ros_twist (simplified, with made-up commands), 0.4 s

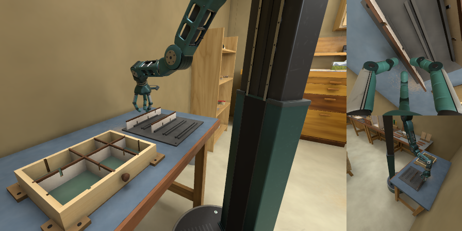R 320 -433 903, 2 -1 -100, 25 97 -1, 31, tips 0 -24 153, 20 12 152, -21 12 152. Base. Camera 357 485 1174, -22 -92 -33, -97 23 -1

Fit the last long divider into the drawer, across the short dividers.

twist: {linear: {x: -0.008, y: -0.008, z: -0.005}, angular: {x: 0.03, y: 0.01, z: 0.00}}
gripper: {position: 0.032}
thumb: {thumb_x: 0.000, thumb_y: 0.000, thumb_z: 0.000}
index: {index_x: 0.000, index_y: 0.000, index_z: 0.000}
middle: {middle_x: 0.000, middle_y: 0.000, middle_z: 0.000}
cmd_vel: {linear: {x: 0.000, y: 0.000}, angular: {z: 0.000}}
